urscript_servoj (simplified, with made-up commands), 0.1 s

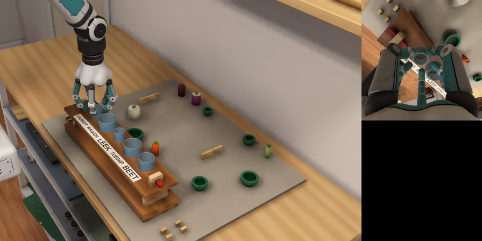R joints -17 18 125 1 37 107, 461 126 994, 0 1 -100, -1 -100 -1, 47, tips 0 -31 146, 30 -9 146, 19 25 147, -18 25 147, -30 -10 147. Torso joints 754. Base. Camera 3 -905 1729, 49 65 -58, 82 -58 4
servoj([-0.2937, 0.3070, 2.1895, 0.0250, 0.6403, 1.8591])
rq_move(179)
set_thumb([0.000, -0.031, 0.146])
set_index([0.030, -0.009, 0.146])
set_middle([0.019, 0.025, 0.147])
set_ring([-0.018, 0.025, 0.147])
set_little([-0.030, -0.010, 0.147])
set_torso([0.754])
set_base([0.000, 0.000, 0.0000])

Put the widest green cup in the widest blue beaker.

servoj([-0.2462, 0.3164, 2.1144, 0.0553, 0.7390, 1.6275])
rq_move(177)
set_thumb([0.000, -0.032, 0.146])
set_index([0.031, -0.009, 0.146])
set_ring([-0.019, 0.026, 0.147])
set_base([0.000, 0.000, 0.0001])
